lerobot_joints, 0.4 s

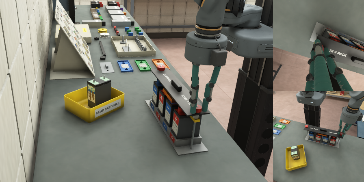R joints -35 -22 50 63 -22 79 -34, 445 484 150, 0 0 -100, 93 -37 0, 25. Torso joints 852. Camera 779 1178 561, -20 -87 -45, -98 21 4
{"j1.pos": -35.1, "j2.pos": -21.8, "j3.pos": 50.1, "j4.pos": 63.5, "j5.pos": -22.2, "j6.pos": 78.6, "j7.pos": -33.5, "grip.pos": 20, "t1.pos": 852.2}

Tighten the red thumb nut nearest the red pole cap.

{"j1.pos": -38.3, "j2.pos": -17.5, "j3.pos": 49.4, "j4.pos": 65.0, "j5.pos": -21.9, "j6.pos": 77.8, "j7.pos": 15.6, "grip.pos": 15, "t1.pos": 852.2}
